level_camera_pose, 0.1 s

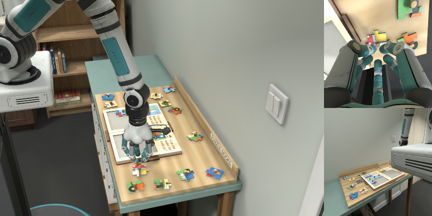R -72 824 1004, 0 100 0, -85 0 -52, 22, tips 0 -19 146, 18 -6 146, 11 16 146, -11 15 146, -18 -6 146. Base. Camera 911, 1 53 85, 100 -1 0
R482706501500600500415500448022t500500500i500500500m500500500r500500500l500500500 B500500500

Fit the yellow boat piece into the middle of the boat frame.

R482707501500600500415500448022
